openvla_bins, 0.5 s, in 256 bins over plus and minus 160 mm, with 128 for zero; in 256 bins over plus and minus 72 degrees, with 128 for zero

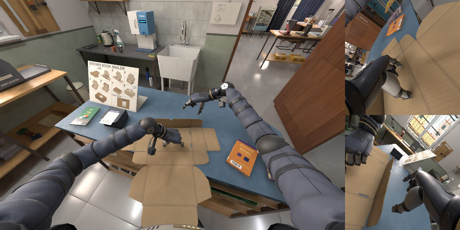R 113 -29 696, -28 63 73, -94 -32 -8, 57, tips 15 -2 125, 15 96 126, 7 43 75, -10 40 66, -21 39 60. L 6 169 636, 1 58 81, -100 1 1, 57, tips 13 3 124, 14 -94 126, 6 -44 73, -10 -41 65, -21 -39 58. Base. Head 0 46. Camera 589, 0 -70 -72

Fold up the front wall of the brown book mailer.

136 166 129 128 135 136 151 128 128 128 128 128 128 128 128 128 128 128 128 128 128 128 128 128 128 128 128 128 146 128 128 128 128 128 128 128 128 128 128 128 128 128 128 128 128 128 128 128 128
